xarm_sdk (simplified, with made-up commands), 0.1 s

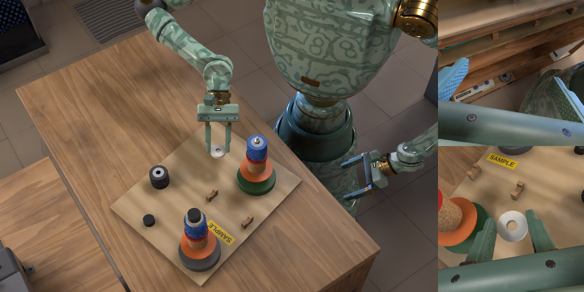R 504 -125 966, 67 33 -66, 45 -90 1, 41. L 291 203 737, 35 -70 -63, -91 -42 -4, 110. Base. Camera 1275 352 2196, -51 -31 -80, -48 88 -4
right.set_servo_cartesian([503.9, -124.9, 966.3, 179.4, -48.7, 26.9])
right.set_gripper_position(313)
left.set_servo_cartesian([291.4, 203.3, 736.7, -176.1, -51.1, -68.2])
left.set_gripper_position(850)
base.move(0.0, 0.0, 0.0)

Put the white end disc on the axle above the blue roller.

right.set_servo_cartesian([496.6, -107.2, 1010.0, 179.1, -48.2, 30.1])
right.set_gripper_position(236)
